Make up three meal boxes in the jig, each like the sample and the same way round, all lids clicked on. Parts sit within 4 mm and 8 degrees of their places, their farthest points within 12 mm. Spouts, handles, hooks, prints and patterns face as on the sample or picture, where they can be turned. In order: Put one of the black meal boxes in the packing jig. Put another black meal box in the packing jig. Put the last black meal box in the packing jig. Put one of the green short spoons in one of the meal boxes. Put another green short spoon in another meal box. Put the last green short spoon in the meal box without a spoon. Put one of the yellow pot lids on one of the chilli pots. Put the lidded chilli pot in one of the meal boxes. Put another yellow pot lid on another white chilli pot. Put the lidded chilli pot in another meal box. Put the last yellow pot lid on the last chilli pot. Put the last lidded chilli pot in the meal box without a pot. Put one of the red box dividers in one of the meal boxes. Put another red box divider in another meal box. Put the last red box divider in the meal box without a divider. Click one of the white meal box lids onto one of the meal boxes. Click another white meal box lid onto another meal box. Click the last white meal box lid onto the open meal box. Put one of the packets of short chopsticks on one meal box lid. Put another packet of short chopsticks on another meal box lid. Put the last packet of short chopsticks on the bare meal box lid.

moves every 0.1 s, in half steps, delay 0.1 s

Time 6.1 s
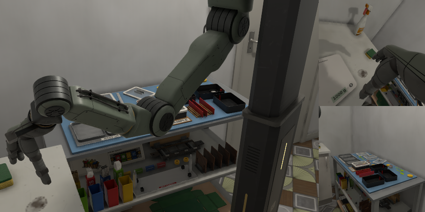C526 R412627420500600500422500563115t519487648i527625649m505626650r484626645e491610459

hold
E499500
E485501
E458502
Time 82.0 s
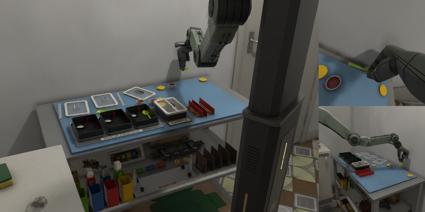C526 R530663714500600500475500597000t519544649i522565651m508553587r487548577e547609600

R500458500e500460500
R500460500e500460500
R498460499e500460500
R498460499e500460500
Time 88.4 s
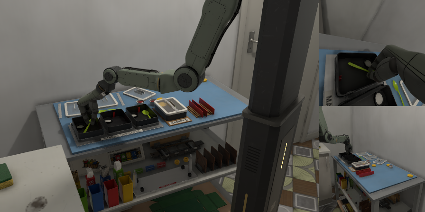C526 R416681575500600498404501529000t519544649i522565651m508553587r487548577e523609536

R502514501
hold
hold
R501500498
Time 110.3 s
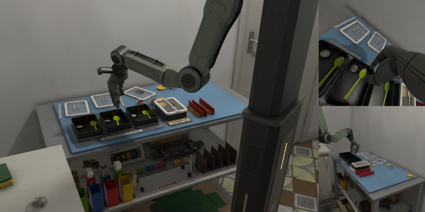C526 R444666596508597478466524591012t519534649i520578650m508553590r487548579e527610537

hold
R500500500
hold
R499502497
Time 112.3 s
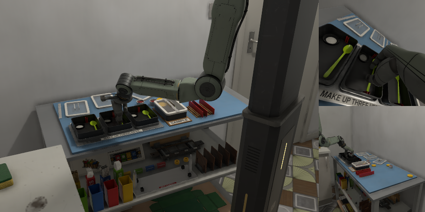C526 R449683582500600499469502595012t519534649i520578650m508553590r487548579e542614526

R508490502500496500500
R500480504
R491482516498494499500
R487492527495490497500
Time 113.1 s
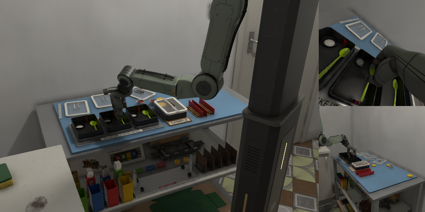C526 R447680589502600495460506592012t519534649i520578650m508553590r487548579e540613528

hold
hold
R500490500
R502480501
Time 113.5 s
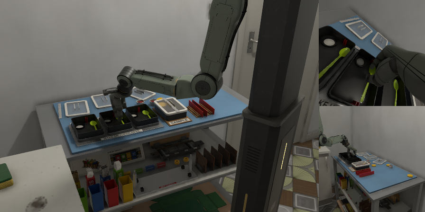C526 R447680589502600495460506592012t519534649i520578650m508553590r487548579e539613528

R502470501
R498460503
R491450516
R486446529
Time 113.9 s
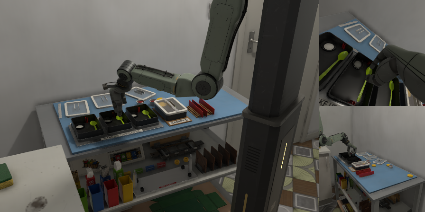C526 R447673589502600495460506592012t519534649i520578650m508553590r487548579e539613528

R485454530
R488470525
R494484515
hold
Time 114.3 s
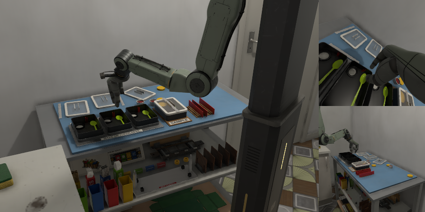C526 R444664595502600495460506592012t519534649i520578650m508553590r487548579e535612531

hold
hold
R500482500
R502460504
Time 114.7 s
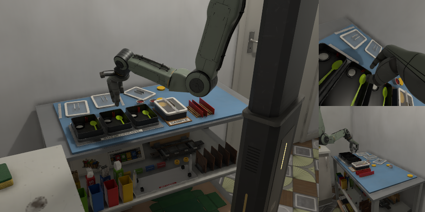C526 R444664595502600495460506592012t519534649i520578650m508553590r487548579e534612532

R511448520
R524450539500504500500t500497500i500503500
R536472562500506500500t500494500i499506500
R545498582500508500500t500491500i499509500
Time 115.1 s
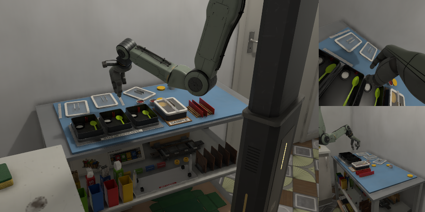C526 R447653601502600495462505592014t519533649i521580650m508553590r487548579e533612533

R550512589502510501500t500489500i499511500
R551514587503510499500t500489500i499511500
R551514587503508499500
R551514587503508499500
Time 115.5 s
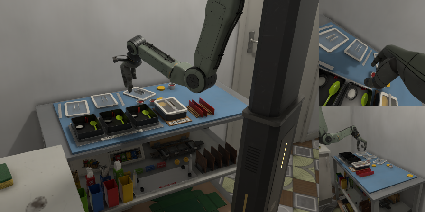C526 R458656621502600495468505595033t519520649i519592650m508553590r487548579e534611538

R551514587504510500500i500501500
R551514587504510500500
R551514587503508499500
R551514587503508499500
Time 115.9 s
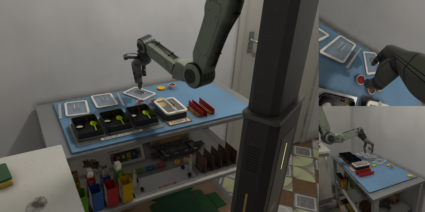C526 R470659640501600496474504597037t519518649i519594650m508553590r487548579e533610545

R550514589503510502500
R549514586503510502500
R551514587503508499500
R551512587503508499500
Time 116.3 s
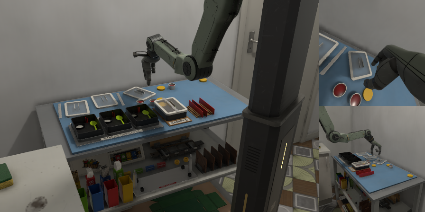C526 R481662660500600497481503598037t519518649i519594650m508553590r487548579e532607556

R549512586504510500500
R549514586504510500500
R546512584503508499500
R543510578503508499500
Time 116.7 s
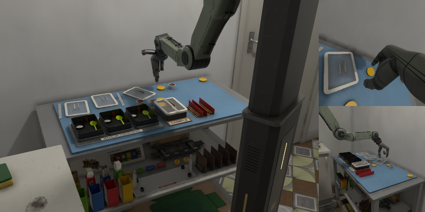C526 R492665679500600498488502599037t519518649i519594650m508553590r487548579e532601569

R535508560503506499500
R524506539503504499500
R510502519
hold
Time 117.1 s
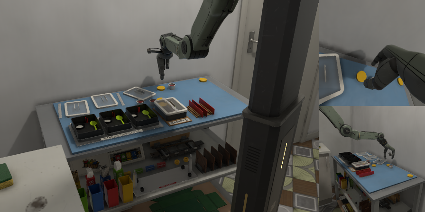C526 R499667691500600499491501600037t519518649i519594650m508553590r487548579e532594581

hold
hold
hold
R500510500e501510498
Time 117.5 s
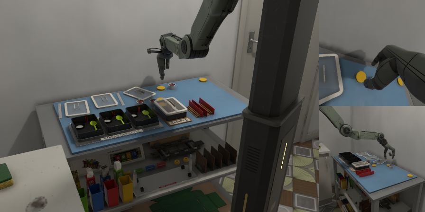C526 R499667691500600500491500600037t519518649i519594650m508553590r487548579e532593581

R500526500e500526500
R500538500e501540498
R500540500e501542498
R500530500e501534498
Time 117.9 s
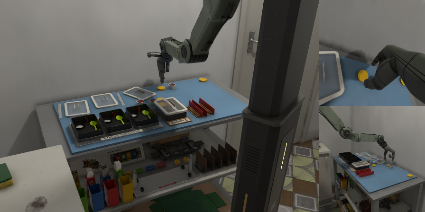C526 R499674691500600500491500600037t519518649i519594650m508553590r487548579e532601581

R500514500
hold
hold
hold
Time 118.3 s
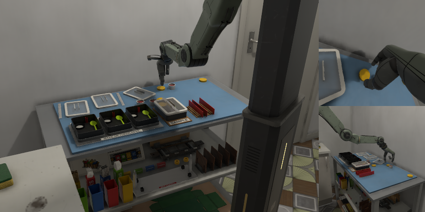C526 R499676691500600500491500600037t519518649i519594650m508553590r487548579e532603581

hold
R498514499
R498528499
R498534499
R500534500
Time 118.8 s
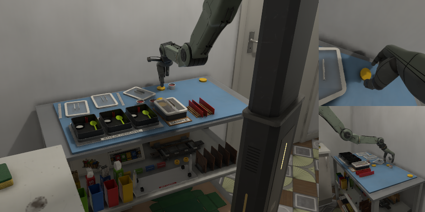C526 R499680691500600499491501600037t519518649i519594650m508553590r487548579e532601583

R500532500
R500524500
R500514500
hold
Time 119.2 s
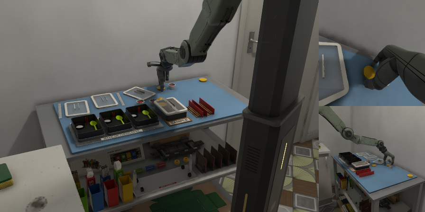C526 R499686691500600499491501600037t519518649i519594650m508553590r487548579e531600585

hold
R500504500500500500500t500502500i500498500
Rt500505500i500495500
hold
hold
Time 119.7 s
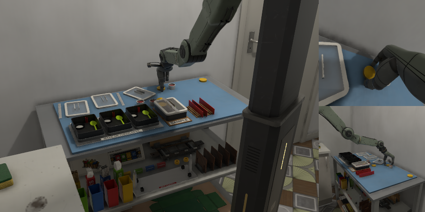C526 R499686691500600500491500600034t519519649i519591650m508553590r487548579e531599585

Rt500505500i500495500
R501504498
Rt500505500
Rt500505500i500495500
Rt500506500
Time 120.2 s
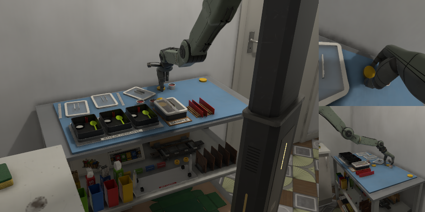C526 R499686691500600500491500600031t519520649i519588650m508553590r487548579e531599585

Ri501495500
Rt500503499i500498499
Rt501507499i501494499m500500498r500500498
Rt501508499i501494499m500499496r500500496
hold
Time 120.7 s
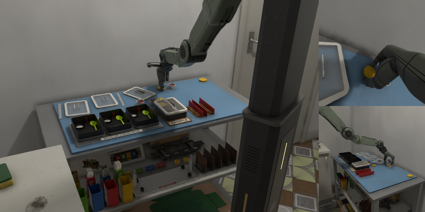C526 R499686691500600500491500600029t519522649i520586650m508553589r487548578e531599585

Rm500500496r500500496
Rm500500496r500500497
Ri501494499m500500496r500500497
R501502498t501508499m500500496r500501497
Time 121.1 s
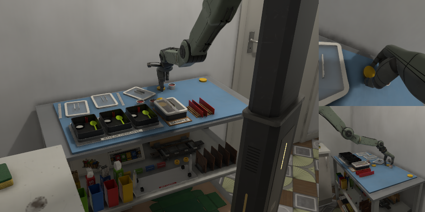C526 R499686691500600500491500600028t519522649i520586650m508552583r487548573e531599585

R501490498
R500472500i500494499m500501497r500501498
R506450501
R520438502m500501498r500501498
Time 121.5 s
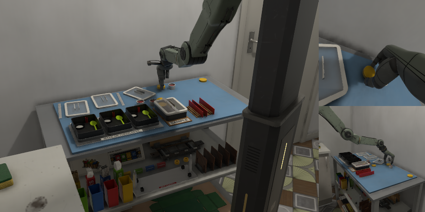C526 R499680691500600500491500600027t520523649i519586650m508553579r487550571e532602582

R544442505
R562454508
R570470511
R567484511
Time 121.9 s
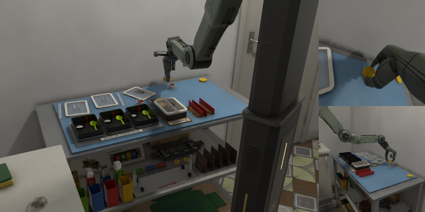C526 R509670693500600500491500600028t520523649i519586650m508554578r487550569e536604580

R546502508
R524516502
R509514501
hold
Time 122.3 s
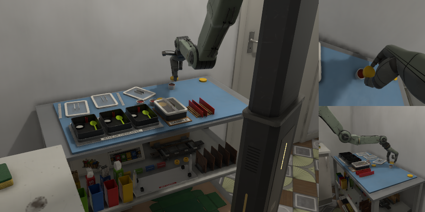C526 R518671694500600500491500600028t520523649i519586650m508554578r487550569e541605580

hold
hold
R491514499
R482526499
R482528499
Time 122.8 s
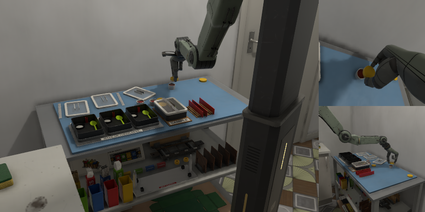C526 R518673694500600500491500600028t520523649i519586650m508554578r487550569e540605580

R488524500
R494522499
R497518498
R498516499
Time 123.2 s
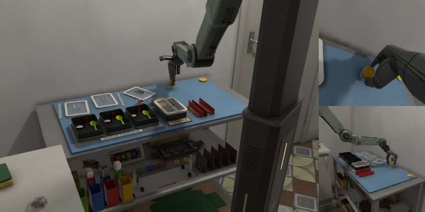C526 R515678694500600500491500600028t520523649i519586650m508554578r487550569e539603582

R500514500
R500508500
hold
hold
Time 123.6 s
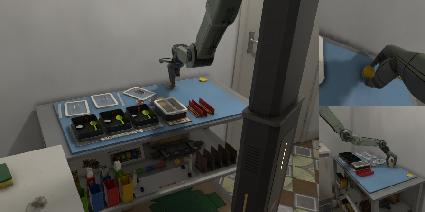C526 R515681694500600500491500600028t520523649i519586650m508554578r487550569e539603582

Rt500505499i501495499
R500500500t500502500i500498500
Rt500499500i500501500
hold
Rt500499500i500501500
Rt500499500i500501500
Rt500497500i500503500
Rt500498500
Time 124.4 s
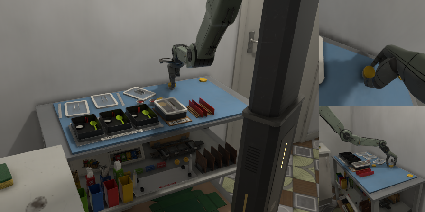C526 R515681694500600500491500600031t520521649i519588650m508554578r487550569e539603582

Rt500499500m500499502r500499502
Rt500501500m500499506r500498506
Rm500500507r500499507
Rm500500507r500499507
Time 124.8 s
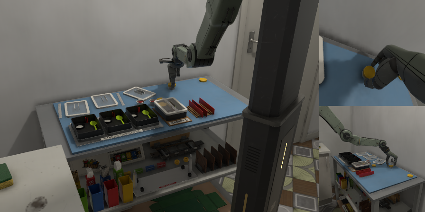C526 R515681694500600500491500600033t519520649i519591650m508553580r487549571e539603582

R500498500i500501500m500500506r500500505
R499488497
R499482495
R499486497r500500501
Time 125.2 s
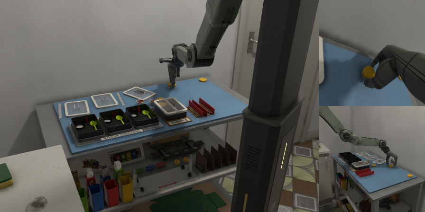C526 R515680694500600500491500600032t520520649i519591650m508552589r487549579e539603582

hold
R500500500
Rt500503500i500499500
Rt500506500i500495500
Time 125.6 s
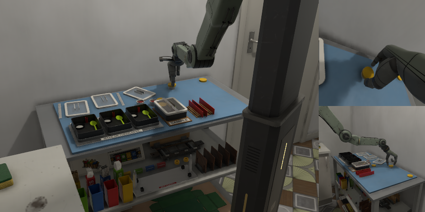C526 R515678693500600500491500600032t520520649i519592650m508552589r487549580e539604581

hold
Rt500505499i500495500
Rt500504499i501496500
hold
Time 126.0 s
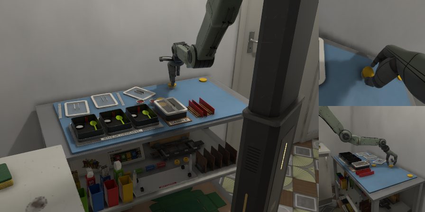C526 R515678693500600500491500600022t520528648i520586650m508552589r487549580e539604581

Rt500510498i501490498m500500498r500500497
Rt500500501i500498500m499500501r500499500
Rt500502500i500496500m499500500r499500500
Rt501508498i501491498m500500498r500501498
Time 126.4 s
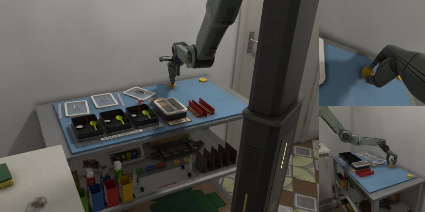C526 R515678693500600500491500600015t520532648i520581649m508552589r487548579e539604581

Rt500498500i500502500m500500501r500500501
Ri499505501
hold
hold
